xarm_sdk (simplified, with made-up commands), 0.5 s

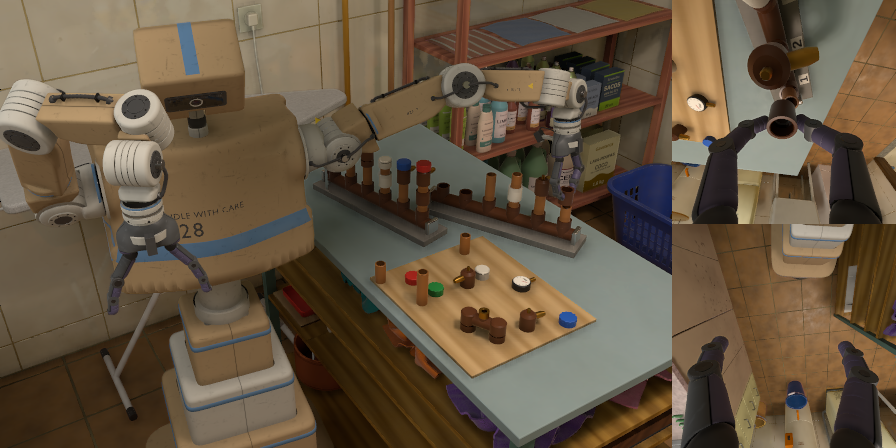R 383 -143 1116, 0 0 -100, 0 100 0, 126, tips 0 -74 146, 0 74 147. L 130 819 952, 17 3 -98, -37 93 -3, 25, tips 0 19 145, 0 -23 146. Base. Camera 1363 -180 1826, -80 27 -53, 35 94 -4
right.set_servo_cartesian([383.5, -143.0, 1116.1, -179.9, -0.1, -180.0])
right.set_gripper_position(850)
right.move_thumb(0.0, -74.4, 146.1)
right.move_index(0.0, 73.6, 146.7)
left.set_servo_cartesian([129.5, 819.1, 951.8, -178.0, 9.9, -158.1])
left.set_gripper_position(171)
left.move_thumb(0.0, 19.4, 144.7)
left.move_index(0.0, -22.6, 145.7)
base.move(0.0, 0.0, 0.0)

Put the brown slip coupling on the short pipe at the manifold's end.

right.set_servo_cartesian([383.1, -143.6, 1116.1, -179.9, -0.1, -180.0])
left.set_servo_cartesian([124.9, 830.9, 941.9, -178.7, 10.3, -159.8])
left.set_gripper_position(71)
left.move_thumb(0.0, -20.8, 118.4)
left.move_index(0.0, 33.9, 101.3)
